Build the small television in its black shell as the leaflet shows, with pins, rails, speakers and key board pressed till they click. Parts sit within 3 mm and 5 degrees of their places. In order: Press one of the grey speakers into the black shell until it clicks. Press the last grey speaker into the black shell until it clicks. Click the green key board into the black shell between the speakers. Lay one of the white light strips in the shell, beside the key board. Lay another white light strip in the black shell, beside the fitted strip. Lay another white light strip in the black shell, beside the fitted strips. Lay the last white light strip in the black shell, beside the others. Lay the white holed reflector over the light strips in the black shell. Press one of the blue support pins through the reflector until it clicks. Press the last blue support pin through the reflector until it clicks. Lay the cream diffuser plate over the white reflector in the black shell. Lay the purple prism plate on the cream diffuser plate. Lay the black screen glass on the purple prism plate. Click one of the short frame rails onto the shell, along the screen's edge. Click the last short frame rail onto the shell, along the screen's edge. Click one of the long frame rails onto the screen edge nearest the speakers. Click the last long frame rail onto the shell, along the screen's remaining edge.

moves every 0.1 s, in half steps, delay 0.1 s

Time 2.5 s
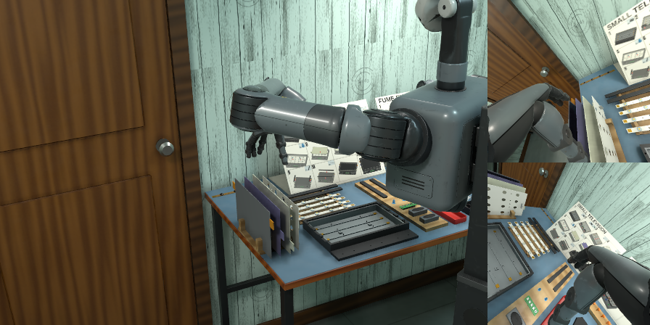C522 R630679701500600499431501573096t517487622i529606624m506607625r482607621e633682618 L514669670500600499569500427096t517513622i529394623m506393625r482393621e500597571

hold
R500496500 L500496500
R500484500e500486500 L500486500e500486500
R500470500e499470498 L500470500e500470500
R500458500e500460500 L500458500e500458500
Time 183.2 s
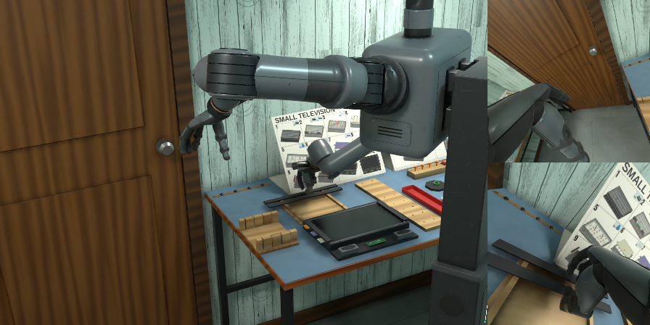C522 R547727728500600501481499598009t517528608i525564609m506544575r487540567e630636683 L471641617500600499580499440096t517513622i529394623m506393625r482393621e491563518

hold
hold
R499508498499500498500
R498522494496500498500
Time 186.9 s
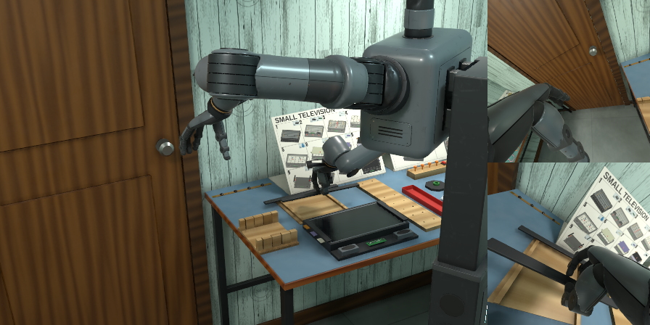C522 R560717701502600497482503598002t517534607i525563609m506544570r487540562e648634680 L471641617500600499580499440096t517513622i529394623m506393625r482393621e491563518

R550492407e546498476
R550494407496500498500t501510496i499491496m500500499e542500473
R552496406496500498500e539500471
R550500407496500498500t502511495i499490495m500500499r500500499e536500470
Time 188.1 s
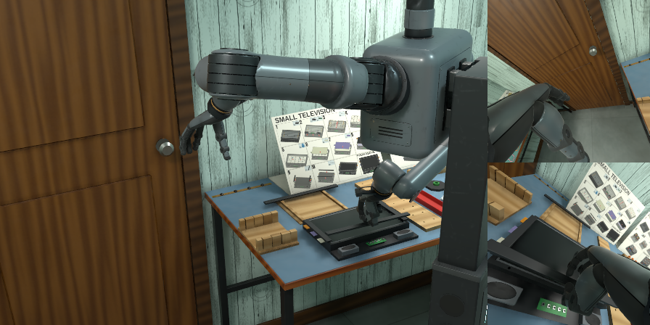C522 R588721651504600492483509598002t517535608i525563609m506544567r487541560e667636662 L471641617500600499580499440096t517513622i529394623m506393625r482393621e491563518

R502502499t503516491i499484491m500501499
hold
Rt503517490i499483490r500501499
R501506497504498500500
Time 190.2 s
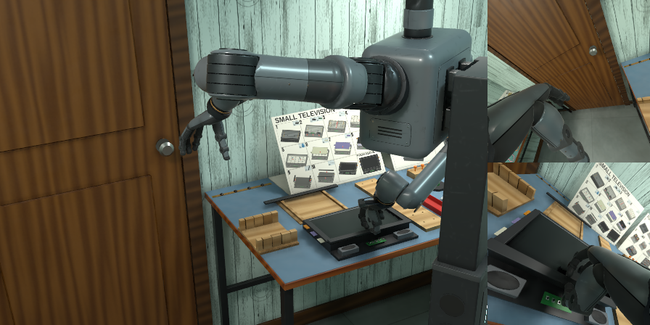C522 R589726650504600497481504598002t517534608i525562609m506545564r486543557e665638660 L471641617500600499580499440096t517513622i529394623m506393625r482393621e491563518

R498502497
hold
R501500497
R502500496
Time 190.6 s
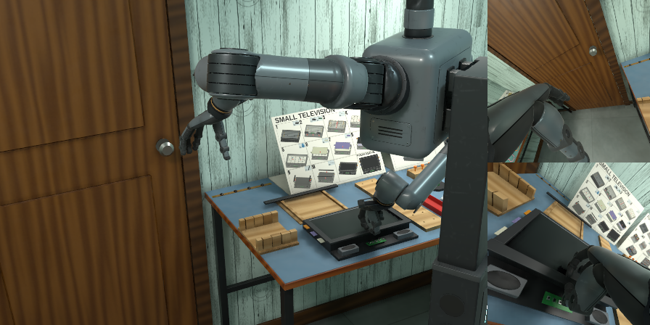C522 R589727650504600497482504598002t517535608i525562609m506545564r486543557e665638660 L471641617500600499580499440096t517513622i529394623m506393625r482393621e491563518

R503502498
hold
R502502499
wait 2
R502502499
R502510499
R502518499
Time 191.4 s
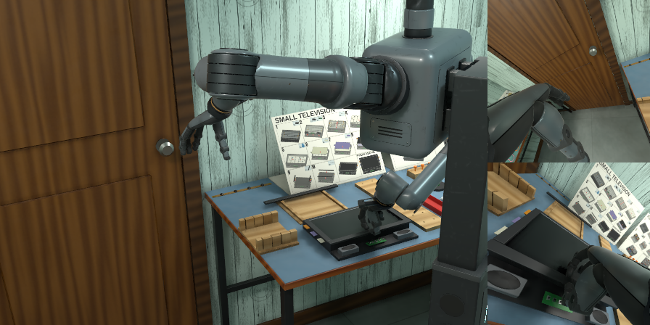C522 R589727650504600497482504598002t517535608i525562609m506545564r486543557e665638660 L471641617500600499580499440096t517513622i529394623m506393625r482393621e491563518

R502524499
R502530499
R502532499
R502532499t505522488
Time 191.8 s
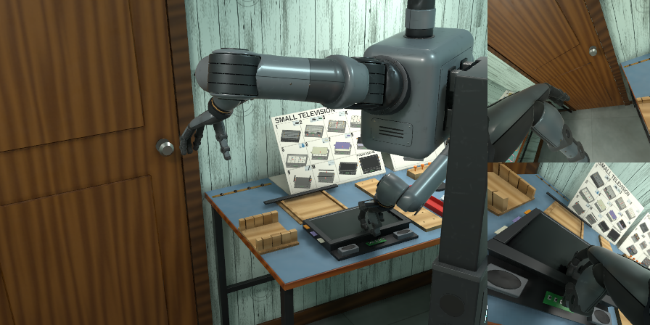C522 R589728650503600497482503598003t516534606i525563608m506545564r486543557e665638660 L471640617500600499580499440096t517513622i529394623m506393625r482393621e491563518

R503532501
R504528500
R504520500
R506510501
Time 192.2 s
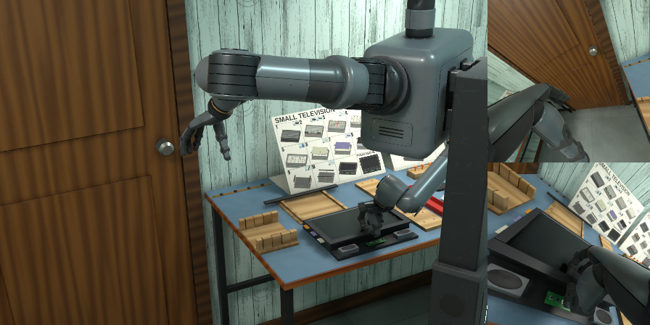C522 R588728650503600498482503598003t515534604i525563607m506545564r486543557e665639659 L471641617500600499580499440096t517513622i529394623m506393625r482393621e491563518

R504502500
R504498500
R504498502
R504498502
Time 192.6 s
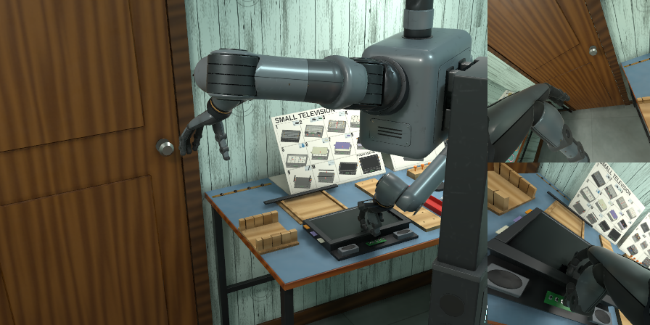C522 R588728650504600496482504598002t515536606i525563609m506545564r486543557e665639659 L470641617500600499580499440096t517513622i529394623m506393625r482393621e491563518

hold
Ri498478485
R500500500500500500500
hold
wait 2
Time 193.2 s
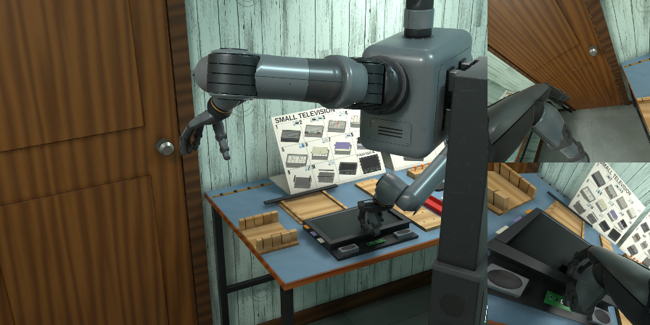C522 R588728650504600496482504598002t515536607i525563610m506545564r486543557e665638659 L471641617500600499580499440096t517513622i529394623m506393625r482393621e491563518

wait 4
Rt505520488i498479486
Rt503510495i499489494
R503500501t500499500i500499500
R504500502i500501500
Rt500498500i500502500
Rt500497500i500503500
hold
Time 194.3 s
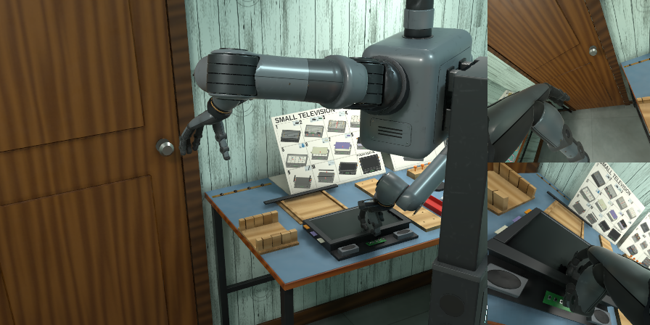C522 R589728650504600496482504598004t515534607i526565610m506545564r486543557e665638659 L471641617500600499580499440096t517513622i529394623m506393625r482393621e491563518

Rt500497500m500499503r500499502
Rt501497501i500499500m500500506r500499505
Rt502497501m500500506r500499505
R500498500i500498499m500500506r500499505
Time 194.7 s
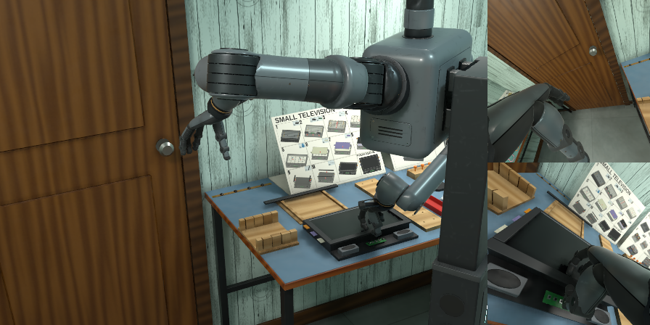C522 R589728650504600496482504598008t515530607i526566610m506544568r487542560e665638659 L471641617500600499580499440096t517513622i529394623m506393625r482393621e491563518

R496484505m500500505r500499505
R492464514r500499504
R481460541m500500502r500499503
R464470570503500501500
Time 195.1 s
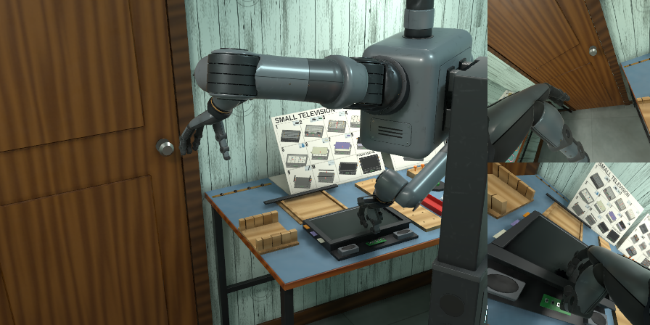C522 R588723652504600496481504598009t517529608i526564609m506544574r487541566e666636662 L471641617500600499580499440096t517513622i529394623m506393625r482393621e491563518

R452482592e474494542
R449488599e469494545
R448492601e467494542
R449496599501500502500e466498536
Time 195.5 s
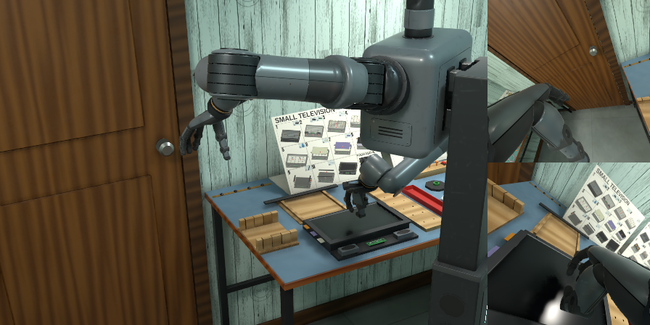C522 R579719669503600497481503598008t517529608i526564609m506544574r487540567e662635668 L471641617500600499580499440096t517513622i529394623m506393625r482393621e491563518

R449500599e462498533
R449502599503500501500e458500531
R449502599e455500530
R449506599502500503500e453500527
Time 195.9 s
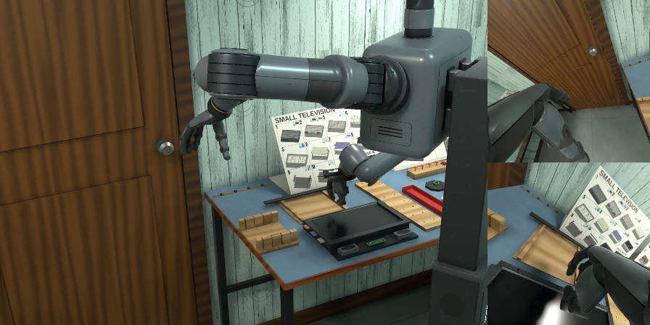C522 R566719693503600498482502598008t517529608i526564609m506544574r487540567e651635677 L471641617500600499580499440096t517513622i529394623m506393625r482393621e491563518

R449510599e449502525
R449512599503500501500e443504522
R450516593503500501500e439504519
R454522588
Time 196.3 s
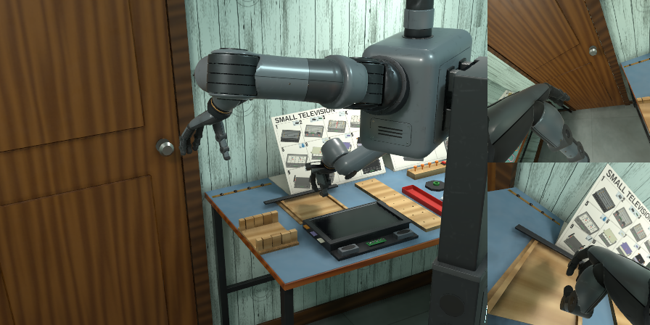C522 R554722715502600499482501598008t517529608i526564609m506544574r487540567e639636682 L471641617500600499580499440096t517513622i529394623m506393625r482393621e491563518

R465526569
R477526543
R488520519
R499510506
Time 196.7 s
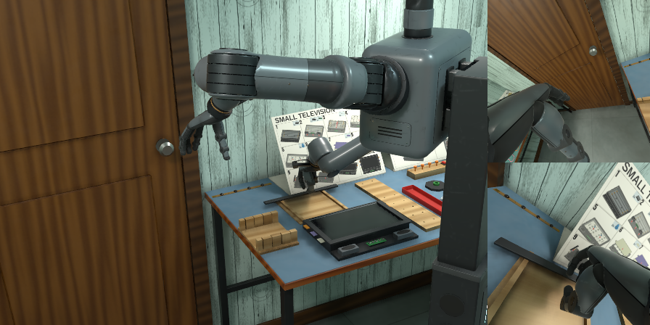C522 R547727727502600499482501598008t517529608i526564609m506544574r487540567e629637682 L470641617500600499580499440096t517513622i529394623m506393625r482393621e491563518

hold
R502500499503500501500
hold
hold
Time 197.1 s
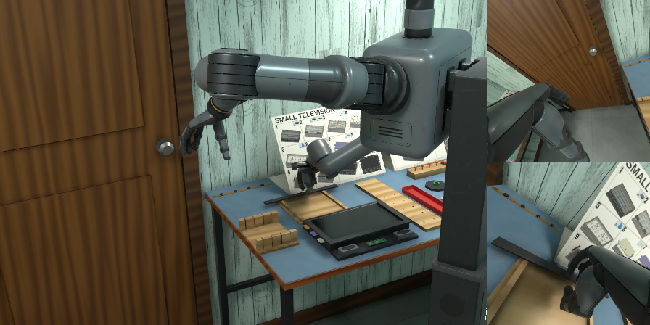C522 R547728728501600500482500598008t517529608i526564609m506544574r487540567e629637682 L471641617500600499580499440096t517513622i529394623m506393625r482393621e491563518

R500502500
R498508501498500501500
R497514502
R497516502498498501500
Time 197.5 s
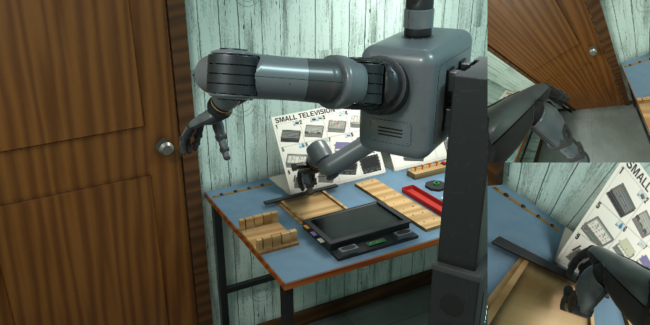C522 R547729728501600500482500598008t517529608i526564609m506544574r487540567e628638682 L471641617500600499580499440096t517513622i529394623m506393625r482393621e491563518

R498516501
R499512498
R501508497
R505504490
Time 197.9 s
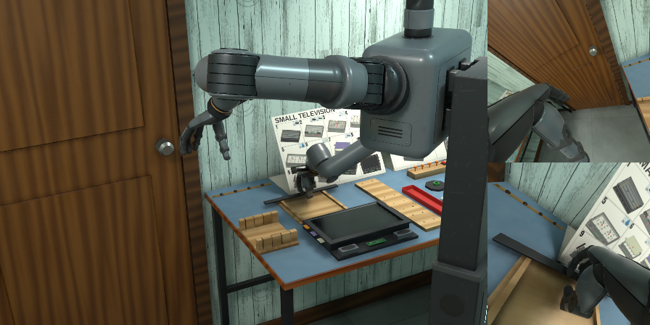C522 R547732728501600499481501598008t517529608i526564608m506544574r487540567e627639681 L471641617500600499580499440096t517513622i529394623m506393625r482393621e491563518

R510504482
R511504479i500500501
R511502479
R507502481
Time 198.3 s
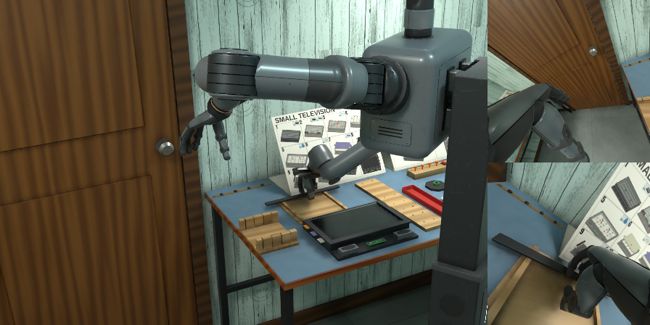C522 R548732725500600500481500598008t517529608i526564608m506544574r487540567e629639680 L471641617500600499580499440096t517513622i529394623m506393625r482393621e491563518

R505500490i500500501
R500490500
R496480512
R491480522e493488516
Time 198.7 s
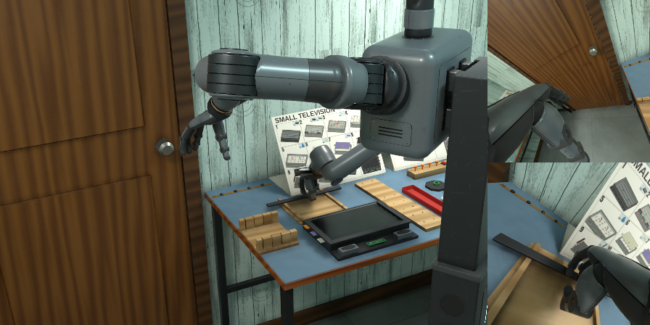C522 R549730723501600499481501598009t517529608i526564610m506544574r487540567e631639680 L471641617500600499580499440096t517513622i529394623m506393625r482393621e491563518

R489486528
R492494524i500500499
R492498514
R497502507
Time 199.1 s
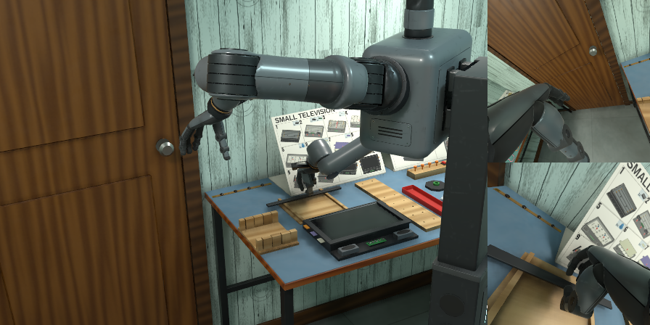C522 R546728728501600499481501598008t517529608i526564609m506544574r487540567e628637682 L471641617500600499580499440096t517513622i529394623m506393625r482393621e491563518

hold
hold
R503510498
R504520495500502500500
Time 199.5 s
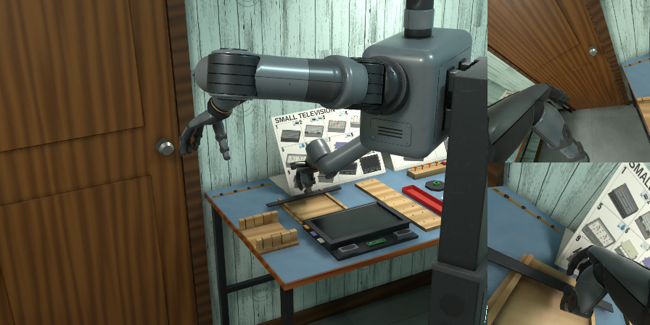C522 R546728729501600499481501598009t517529608i526564609m506544574r487540567e628637682 L471641617500600499580499440096t517513622i529394623m506393625r482393621e491563518

R502522496
R499516498
hold
hold
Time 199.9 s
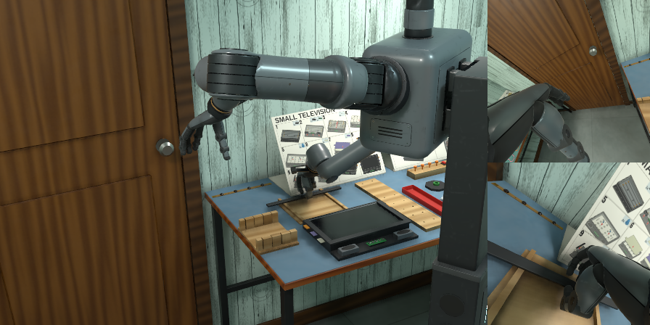C522 R547733728501600499482501598009t517529608i526564609m506544574r487540567e626639681 L471641617500600499580499440096t517513622i529394623m506393625r482393621e491563518

hold
Rt501504500i500495500
hold
Ri499495500
Rt500498500i500500501
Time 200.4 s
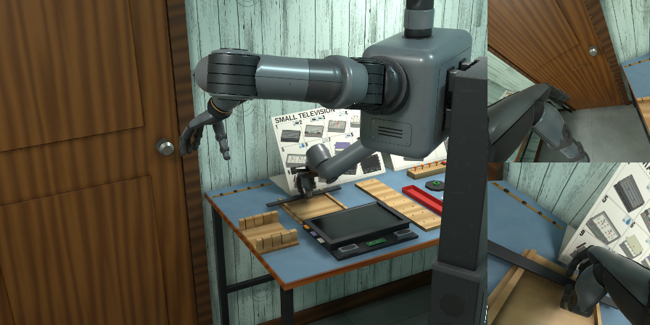C522 R547732728501600499482501598004t517532608i525560609m506544574r487540567e626639681 L471641617500600499580499440096t517513622i529394623m506393625r482393621e491563518

Rt501502498i500497498m500500499r500500499
Rm500500498r500500498
Rt500504499i500496498
Rt500504499m500500498r500500498
R500496500t500505498i499495498
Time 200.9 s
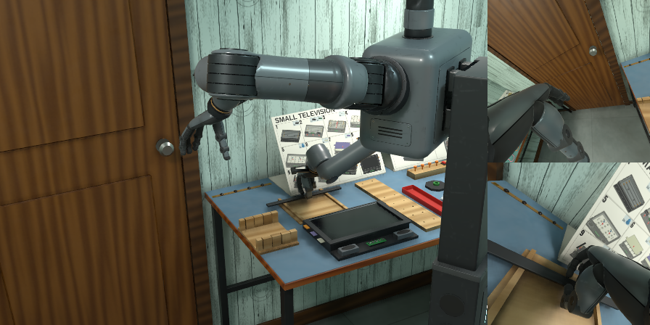C522 R547732728501600499482501598004t517531607i525560609m506544572r487540565e626639681 L471641617500600499580499440096t517513622i529394623m506393625r482393621e491563518

R500486500i500494497m500500498r500500498
R504472495t501506498i500493497
R511458484
R524452466497500499500t501508497i499492496m500500499r500501499e550482511
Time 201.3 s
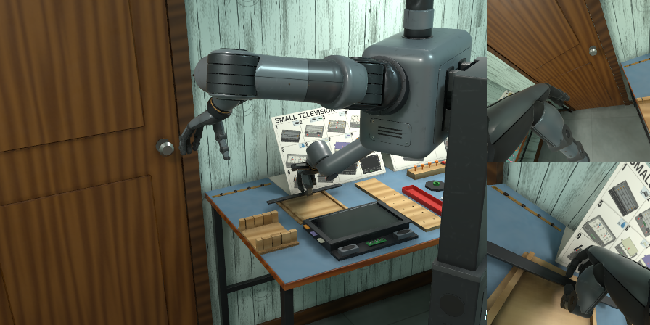C522 R547728728501600499482501598004t517531608i525559609m506544571r487540563e628638682 L471641617500600499580499440096t517513622i529394623m506393625r482393621e491563518

R539454442496500498500t501509496i499492496e561480507
R550466426496502498500e567484498
R553476419494502499500t501511495i499491495m500500499r500500499
R555486418493502497500
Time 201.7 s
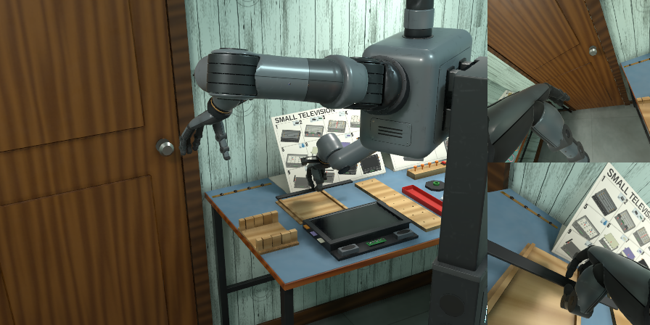C522 R557719713501600497482503598004t517531608i525559609m506544570r487541562e644634682 L471641617500600499580499440096t517513622i529394623m506393625r482393621e491563518

R557494417493502497500t502512495i499489494m500500499
R555504418493500497500e547492480
R550510426t502513494i499488493m500500499r500500499e538494481
R539516442496500498500e527500483
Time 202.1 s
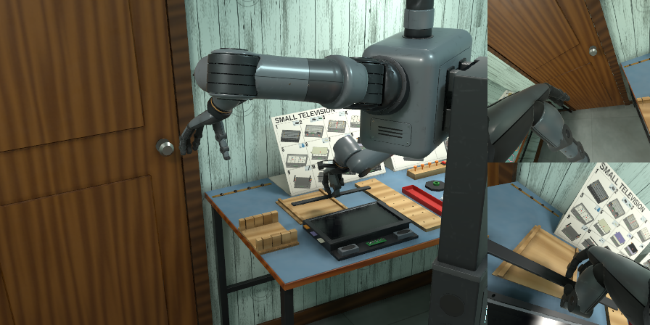C522 R568718698503600493483507598004t517531608i525559609m506544569r487541561e653633679 L471641617500600499580499440096t517513622i529394623m506393625r482393621e491563518

R525520461t502514493i499487493m500500499e515504486
R512516481
Rt502516493i499486492m500500499
R502502499
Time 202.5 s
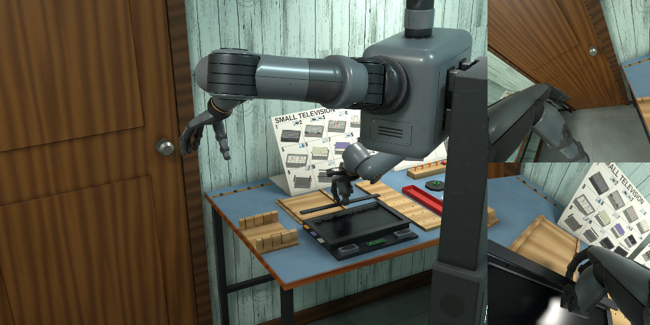C522 R573722690504600492483508598004t517531608i525559610m506544568r487541560e657633676 L471641617500600499580499440096t517513622i529394623m506393625r482393621e491563518

Rt502517492i499485491m500500499r500501499
hold
R502506499t503518490i499484489
R503516498500498500500
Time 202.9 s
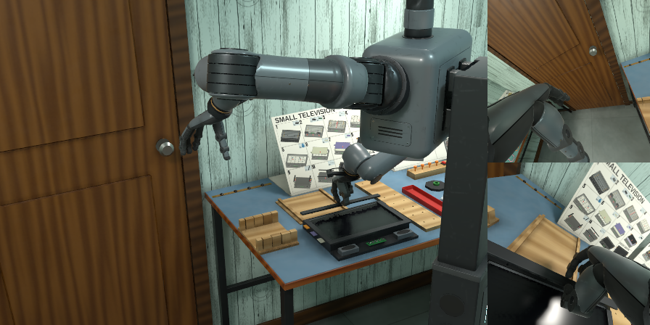C522 R573722690504600492483508598004t517532608i525559610m506544567r487542560e657633676 L471641617500600499580499440096t517513622i529394623m506393625r482393621e491563518

R504520495503496501500t503519490i499483489m500500499r500500499
R503516498
R502512499t503520489i499482488r500500499
R500510500
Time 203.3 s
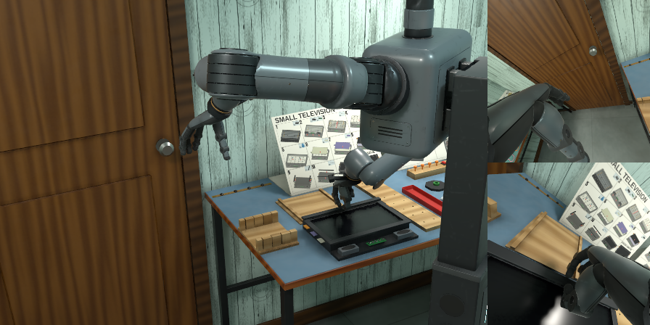C522 R574725690504600493481507598004t517532608i525559610m506544566r487542559e657634674 L471641617500600499580499440096t517513622i529394623m506393625r482393621e491563518

R500512500t503521489i498481487m500501499
hold
Rt503521489i498479486r500501499
Rt504522488i499479485m500500499
hold
R501506502t504523488i498478484r500500499
R503498501
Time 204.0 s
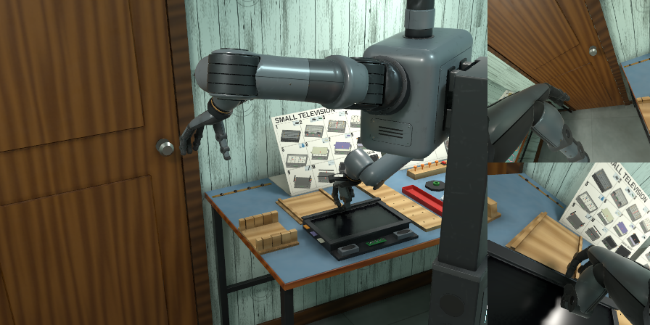C522 R574726690503600494481507598004t517532607i525560610m506545564r486543557e657634674 L471641617500600499580499440096t517513622i529394623m506393625r482393621e491563518

R501496502
R499498503
R497500502
Rt504524486m500500499
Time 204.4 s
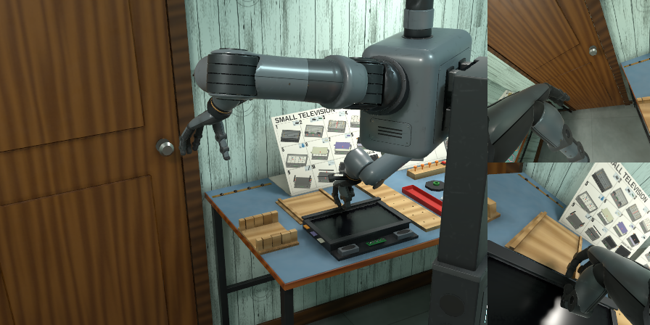C522 R574725690504600493481507598004t517532608i525559610m506545564r486543557e657634674 L471641617500600499580499440096t517513622i529394623m506393625r482393621e491563518

R496500498
R498502497
R501502497
R503502498
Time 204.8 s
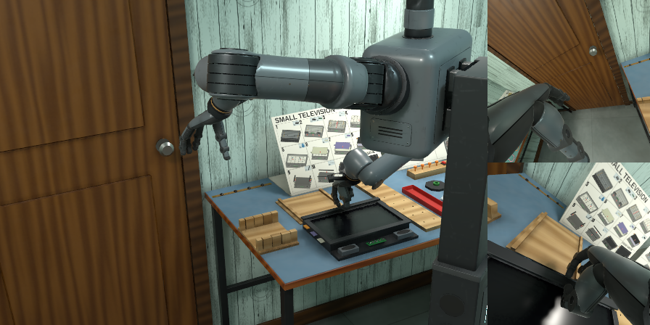C522 R573726690504600493481507598004t517532609i525559610m506545563r486543557e656634674 L471641617500600499580499440096t517513622i529394623m506393625r482393621e491563518

R503502498
hold
R504504500
R503502501
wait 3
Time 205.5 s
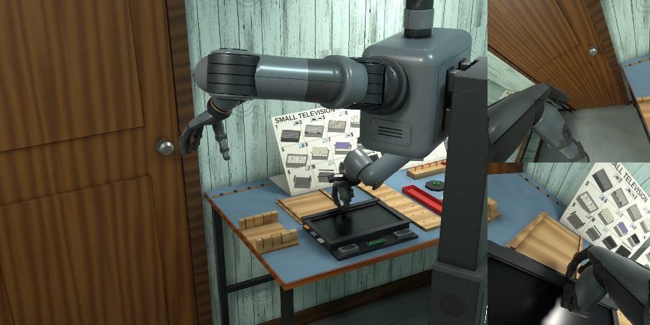C522 R573726690503600493481507598004t517532609i525559610m506545563r486543557e657634674 L470641617500600499580499440096t517513622i529394623m506393625r482393621e491563518

R504502500
R506502501
R504502502
hold
R501502502
R500502500
hold
R501500497
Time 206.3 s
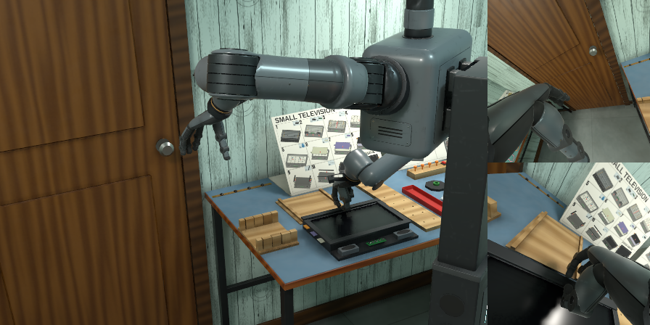C522 R573726690504600493481507598004t517532609i525559610m506545563r486543557e656635674 L471641617500600499580499440096t517513622i529394623m506393625r482393621e491563518

R502500496
R504502495
R505502497
R506502498
R507502500
R507502503
R505504504
R502502503
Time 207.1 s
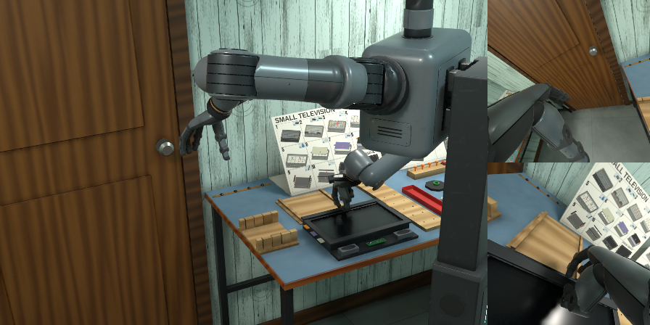C522 R573726690503600493481507598004t517532609i525559610m506545563r486543557e657634674 L470641617500600499580499440096t517513622i529394623m506393625r482393621e491563518

R499502503
R498502501
R499500498 L501500502
R500500496
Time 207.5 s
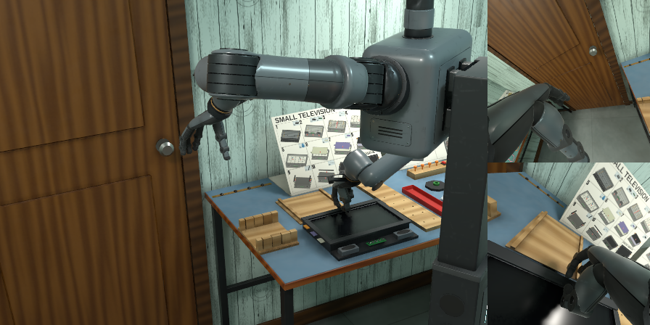C522 R573727690504600493482507598004t517532609i525559610m506545563r486543557e656635674 L471641617500600499580499440096t517513622i529394623m506393625r482393621e491563518

R503500493
R506502494
R507502496
R508502497
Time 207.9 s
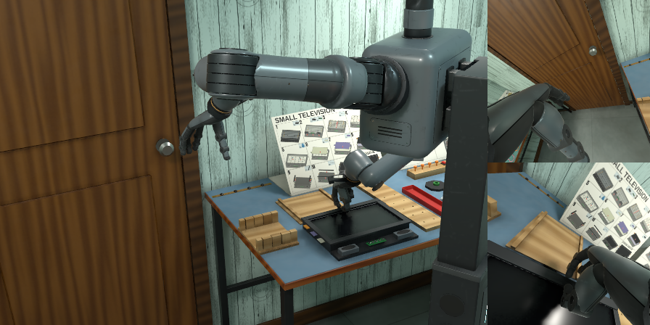C522 R573727690504600494481507598004t517532609i525559610m506545563r486543557e657635674 L471641618500600499580499440096t517513622i529394623m506393625r482393621e491563518

R510502501
R508502505
R506504506
R502504506
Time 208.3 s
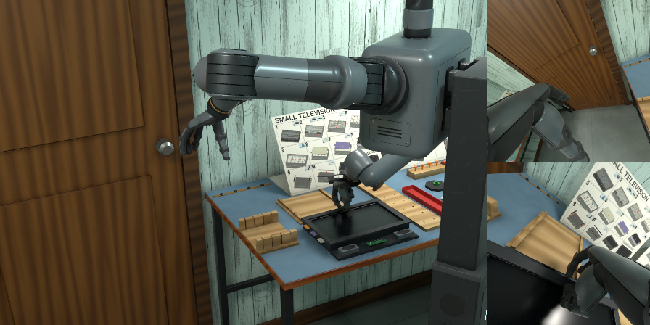C522 R573727690503600493481507598004t517532609i525559610m506545563r486543557e657635674 L470641617500600499580499440096t517513622i529394623m506393625r482393621e491563518

R498502504
R497502502t504524484
R496502498
R500502496
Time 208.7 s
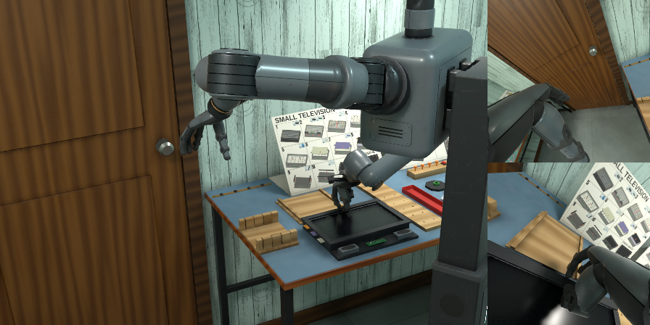C522 R573727690504600493482507598004t517532609i525559610m506545563r486543557e656635673 L471641617500600499580499440096t517513622i529394623m506393625r482393621e491563518

R503502493
R506500494
R508500495
R508502497
